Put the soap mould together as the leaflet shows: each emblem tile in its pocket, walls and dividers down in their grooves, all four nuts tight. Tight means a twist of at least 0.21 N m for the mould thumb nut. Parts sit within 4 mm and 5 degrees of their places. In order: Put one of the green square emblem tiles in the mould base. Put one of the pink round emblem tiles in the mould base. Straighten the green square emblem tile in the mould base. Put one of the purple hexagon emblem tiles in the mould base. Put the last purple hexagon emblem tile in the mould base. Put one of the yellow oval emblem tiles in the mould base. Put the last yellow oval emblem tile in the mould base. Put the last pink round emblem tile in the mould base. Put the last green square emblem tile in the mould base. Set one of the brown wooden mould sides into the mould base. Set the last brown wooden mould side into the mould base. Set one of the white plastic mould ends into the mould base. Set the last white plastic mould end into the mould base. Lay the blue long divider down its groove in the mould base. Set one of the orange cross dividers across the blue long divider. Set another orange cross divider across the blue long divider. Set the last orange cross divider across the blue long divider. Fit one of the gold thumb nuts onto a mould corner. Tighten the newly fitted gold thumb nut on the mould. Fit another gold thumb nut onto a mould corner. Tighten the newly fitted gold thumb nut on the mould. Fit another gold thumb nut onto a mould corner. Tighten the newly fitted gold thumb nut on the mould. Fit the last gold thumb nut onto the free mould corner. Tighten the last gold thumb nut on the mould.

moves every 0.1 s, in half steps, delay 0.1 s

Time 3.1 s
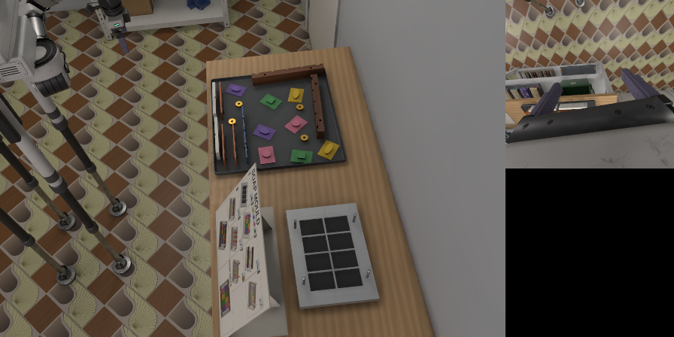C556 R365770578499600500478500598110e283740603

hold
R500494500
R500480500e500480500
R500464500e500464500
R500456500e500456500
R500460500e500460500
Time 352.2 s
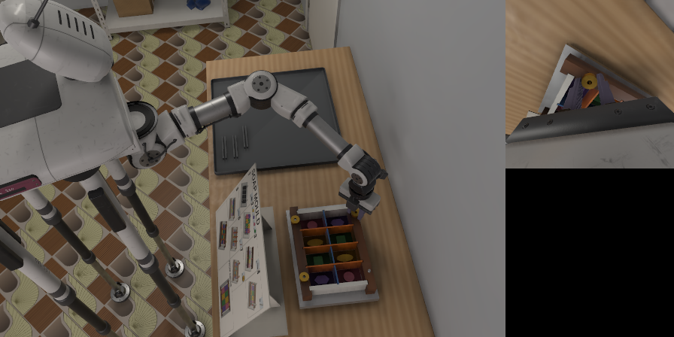C556 R558817418499600499568500427027e491733474

R502500501501610498500
R503500499501612498500
R503500499501612498500
R503500499501610498500
R503500499501610498500
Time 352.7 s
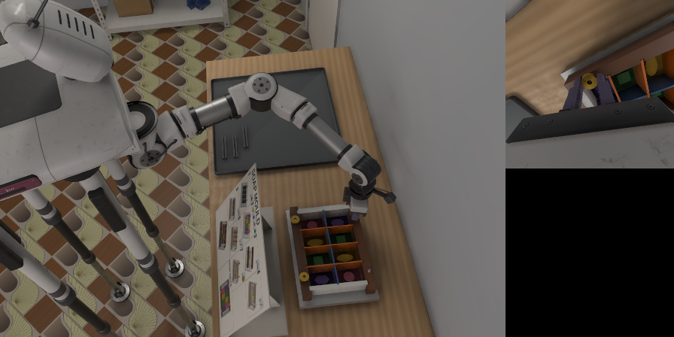C556 R558817419499600500473499404027e491736475

R503500499503612499500
R503500497503612499500
R501500496501612498500
R501500496501612498500
R501500496501610498500
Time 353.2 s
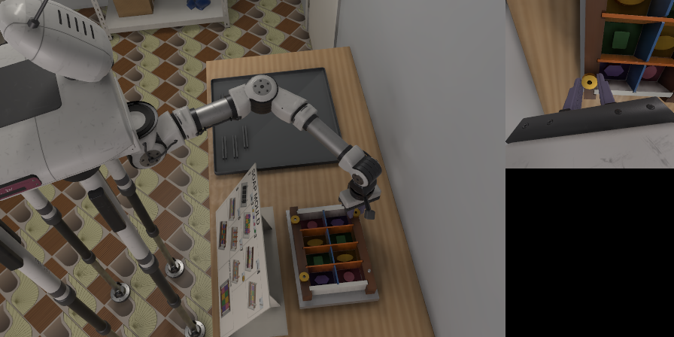C556 R558817419499600501403499474027e491738475

R501500496501610498500
R499500496501612498500
R499500496500612500500
R499500496500612500500
R499500497500612500500
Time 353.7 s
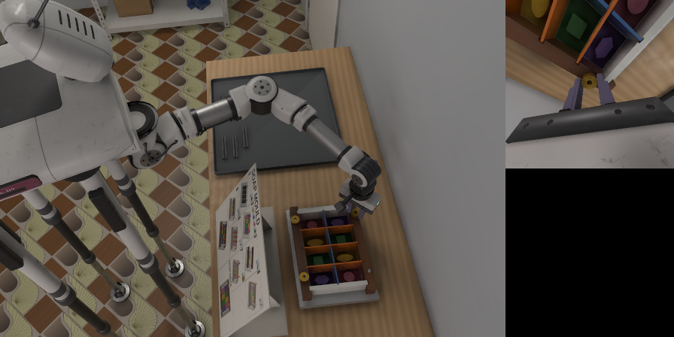C556 R558817419500600501428499569027e491740476

R499500497500612500500
R499500497500610500500
R499500497503608499500
R498500499503592499500
R498500499500568500514
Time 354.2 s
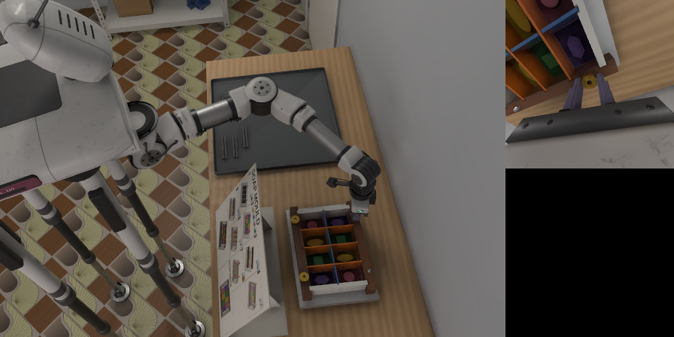C556 R558817418501600500522500598027e490741477

R498500499500514500508
R497500501502458501500
R497500501500420500500
R500500500500398500500
R500500500500390500500
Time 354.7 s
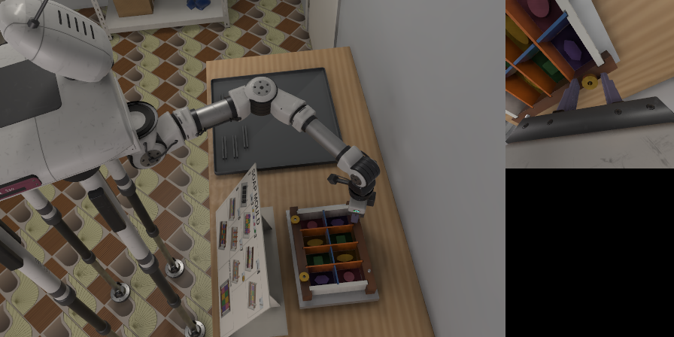C556 R558817418501600500519499598041e490741477

R500500500498390499500
R500500500498390499500
R500500500497388501500
R501500498497388501500
R500500500500390500500
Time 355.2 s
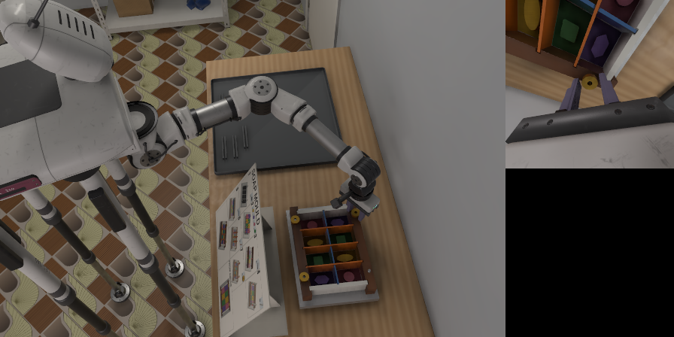C556 R558817419500600501426499567035e491740476

R500500500500390500500
R500500500498390499500
R500500500498388499500
R500500500498388499500
R500500500500390500500
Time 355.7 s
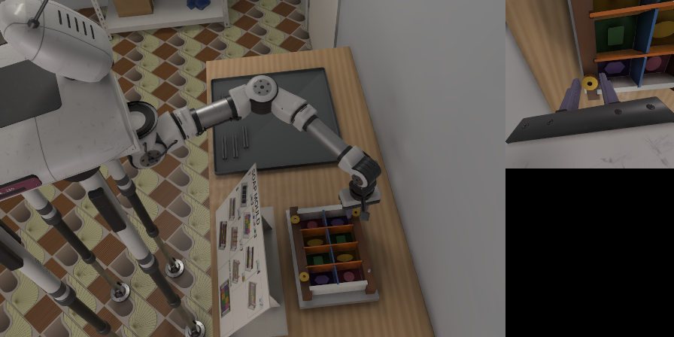C556 R558817418499600501405500470035e491739475

R500500500499390502500
R501500498498390499500
R500500500498390499500
R500500500498390499500
R500500500500388500500
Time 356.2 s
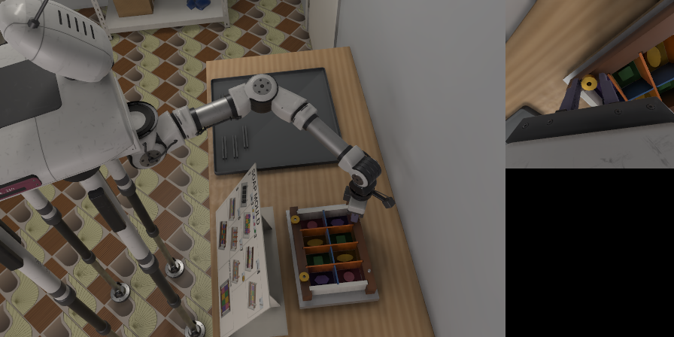C556 R558817418499600500476499403035e491737475

R500500500500388500500
R500498500498390499500e499480497
R500498500497390501500
R500500500497390501500
R500500500500388500500
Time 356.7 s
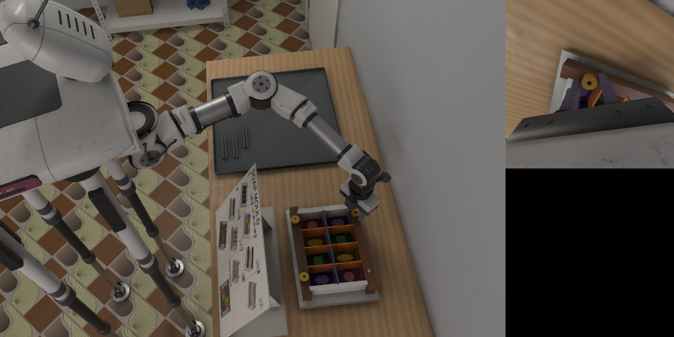C556 R558817418500600499571499430035e491733474

R500500500500388500500
R501500498498390499500
R500500500497394501484
R500500500499408502500
R500500500500428500500
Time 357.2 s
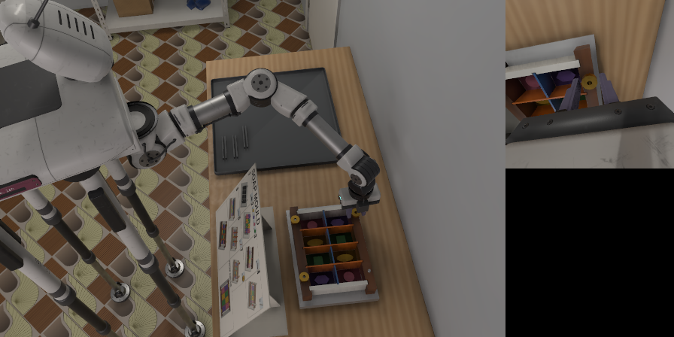C556 R558817418501600499597499524035e491729473

R500500500500460500500
R500500500500486500500
hold
hold
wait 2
R500500500500528500500
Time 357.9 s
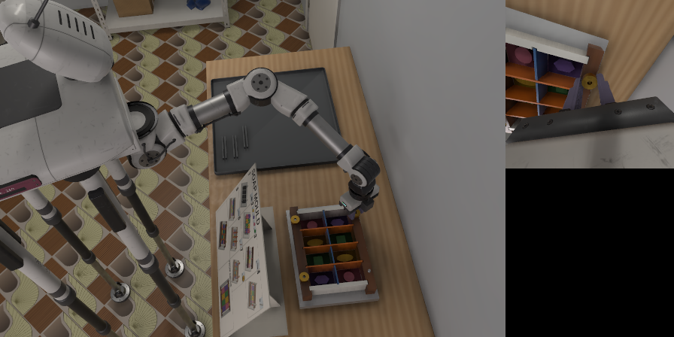C556 R558817418501600500583500555027e491727472

R500500500500558500500
R500500500500584500500
R500500500503602499500
R500500500503608499500
R500500500501610498500
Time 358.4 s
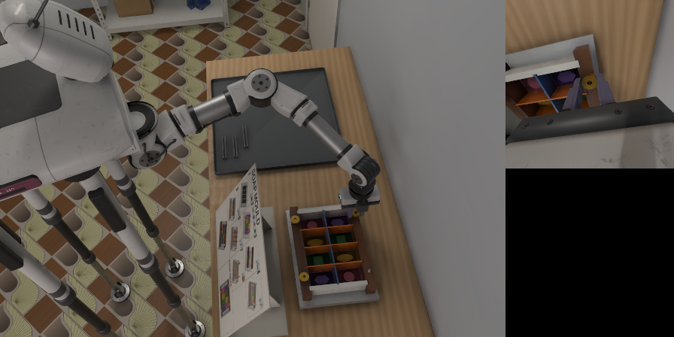C556 R558817418500600499600500501027e491730473

R500500500500612500500
R500500500500612500500
R502500501501610498500
R502500501501610498500
R503500499501610498500
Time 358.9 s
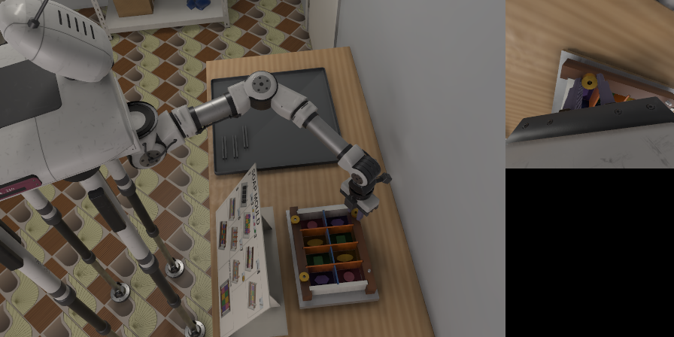C556 R558817418499600499552499415027e491734474

R503500499503610499500
R503500499503612499500
R503500499501612498500
R503500499501610498500
R503500499501610498500
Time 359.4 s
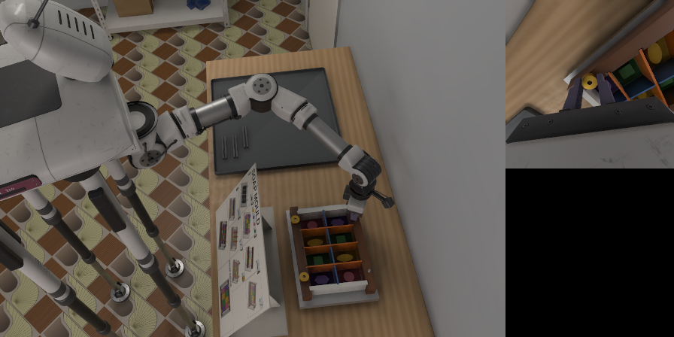C556 R558817419499600500454499411027e491737475

R501500498501612498500
R501500498503612499500
R501500498503612499500
R501502498501610498500
R501502498501610498500
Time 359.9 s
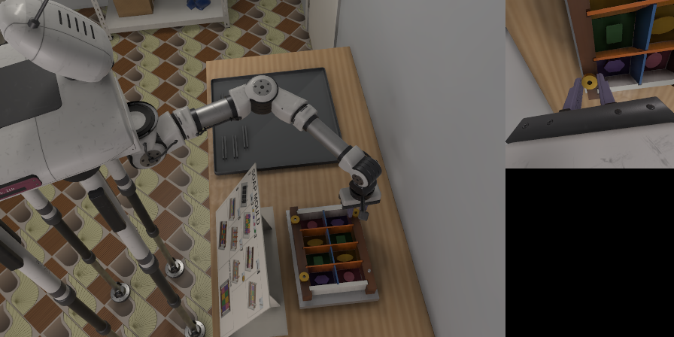C556 R558817419499600501400499494027e491739475

R501502498501612498500
R501502498500612500500
R499500497500610500500
R499502497500610500500
R499502497500612500500
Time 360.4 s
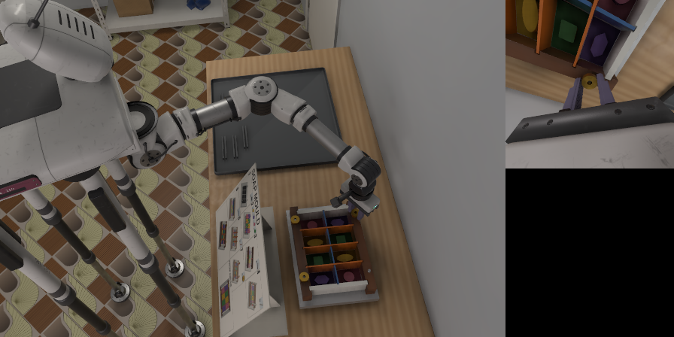C556 R558817419500600501444499583027e491740476

R499502497503612499500
R498502499503608499500
R498502499502592501500
R498502499502568501514
R498502499502514501508
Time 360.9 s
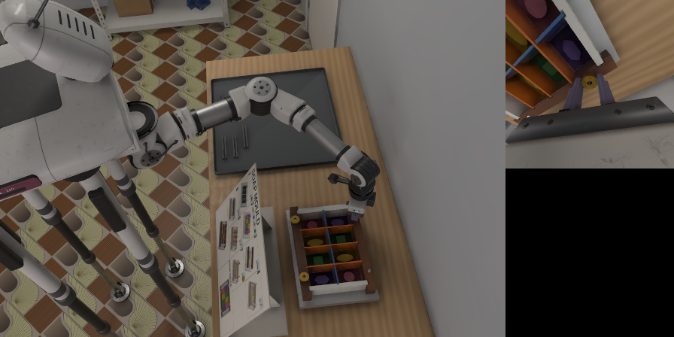C556 R558817418501600500530500595027e490742477

R500500500500458500500
R500500500500418500500
R499500502500398500500
R499500502500390500500
R500500500499390502500
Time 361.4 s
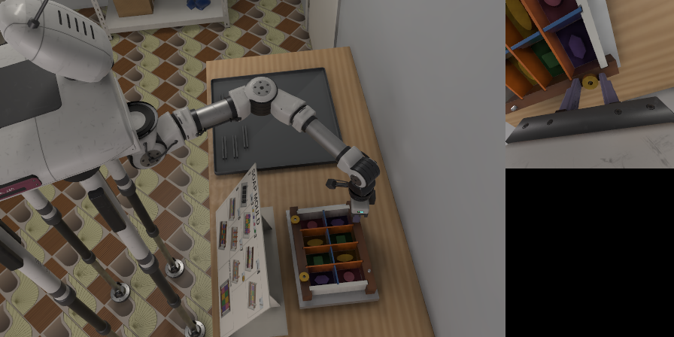C556 R558818418501600501499499600035e490741476

R500500500497390501500
R500500500498390499500
R500500500500388500500
R500500500500388500500
R500500500498390499500
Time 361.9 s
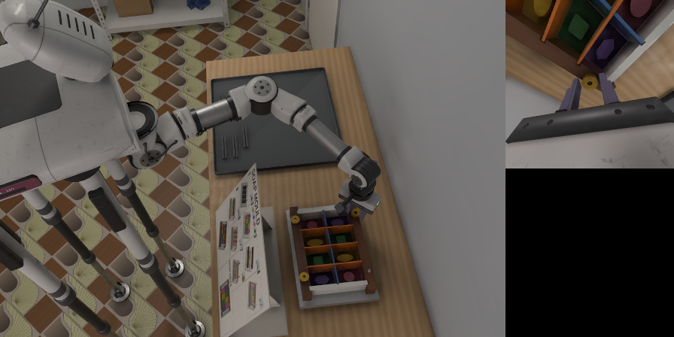C556 R558817418500600501413499550035e491740476

R500500500498390499500
R500500500498390499500
R500500500500390500500
R500500500499388502500
R500500500497388501500
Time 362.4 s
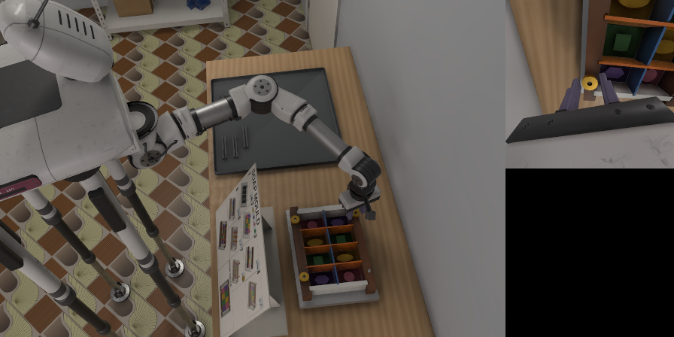C556 R558818419499600501412500452035e491738475

R500500500498390499500
R500500500500390500500
R499500497500390500500
R500500500500388500500
R500498500498388499500
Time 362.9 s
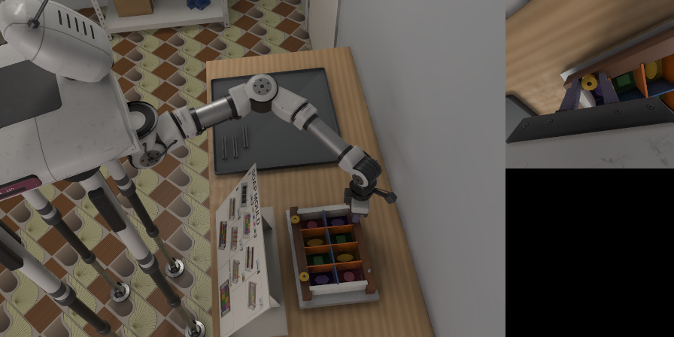C556 R558818418499600500486500401035e491736475

R502498501498390499500
R500500500498390499500
R500500500500390500500
R500500500499390502500
R500500500497390501500
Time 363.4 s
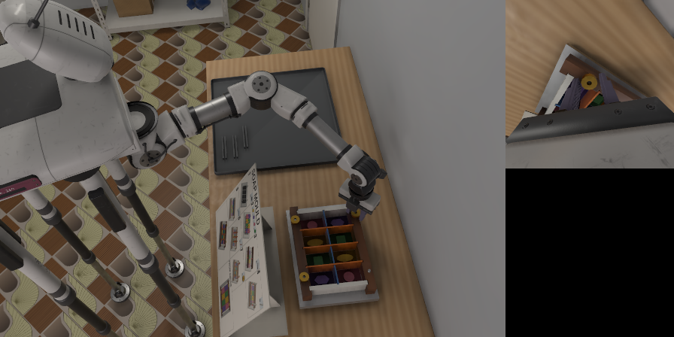C556 R558817418500600499584499446035e491733474

R500500500498388499500
R500500500500392500484
R501500498499408502500
R501500498500428500500
R500500500500460500500
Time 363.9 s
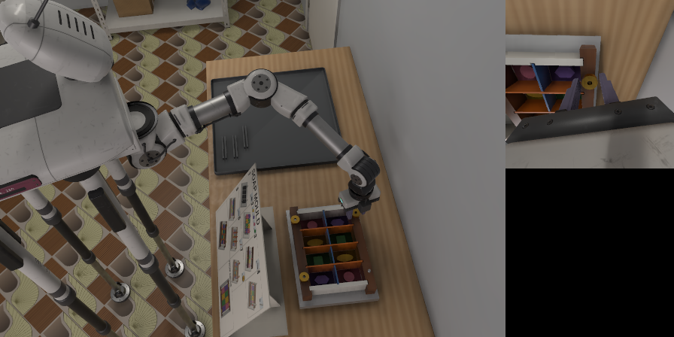C556 R558818418501600499592500539035e491730473

R500500500500486500500
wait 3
R500500500500500500490
hold
hold
R500500500500528500500
R500500500500558500500
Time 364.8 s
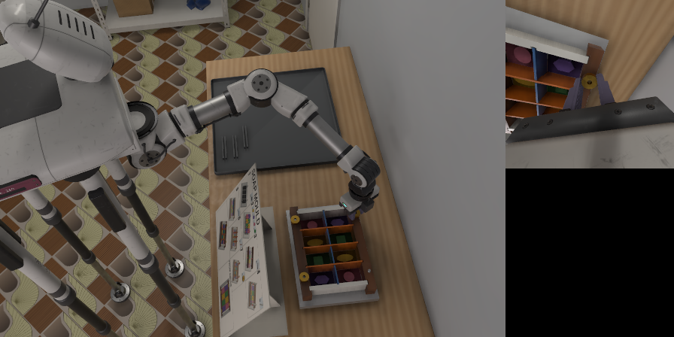C556 R558818418501600500583499556026e491729472

R499500502500584500500
R499500502500602500500
R500500500502610501500
R500500500503610499500
R502500501501610498500
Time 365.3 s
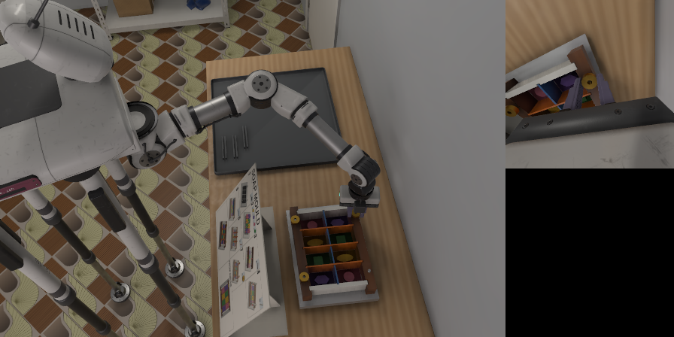C556 R558818418500600499598500480026e491732474

R502500501500612500500
R502500501500612500500
R502500501501610498500
R504500501501610498500
R504500499503612499500
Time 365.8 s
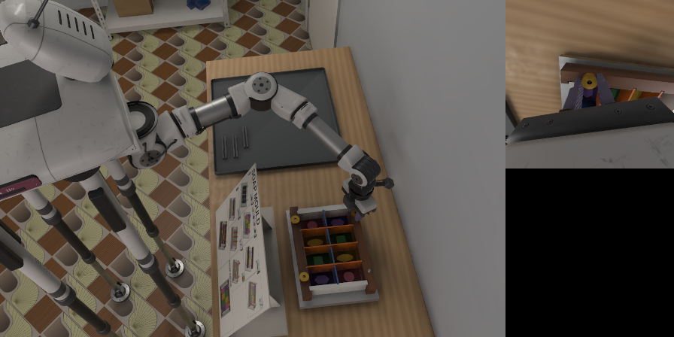C556 R557818418499600499534499406026e491735475

R504500499503612499500
R503500499501610498500
R503500499501610498500
R503500497501612498500
R503500497501612498500
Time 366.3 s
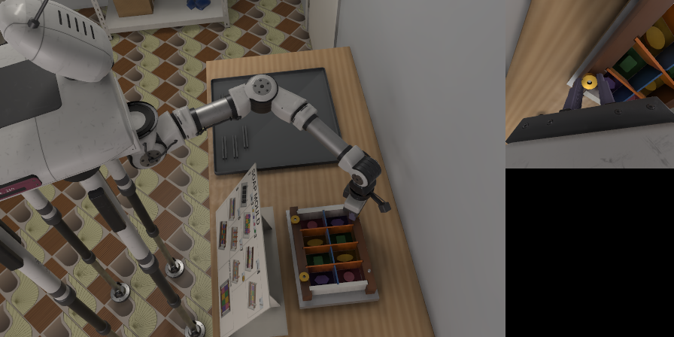C556 R558818419498600500436499423026e491738475

R503500497501612498500
R501500496501612498500
R501500496501612498500
R501500496501610498500
R499500496500610500500
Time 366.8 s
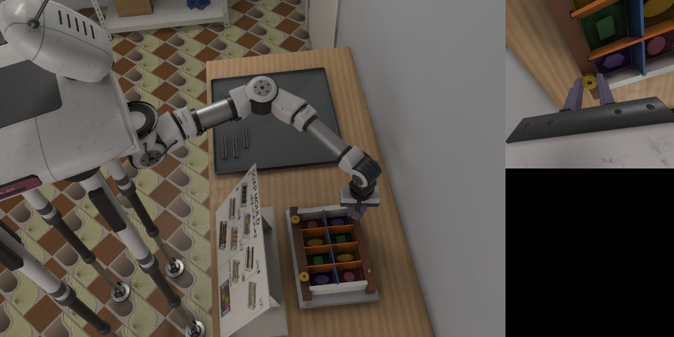C556 R558818419499600501401499516026e491740476

R499500496500612500500
R499500496500612500500
R499500497500612500500
R499500497500612500500
R497500497502612501500
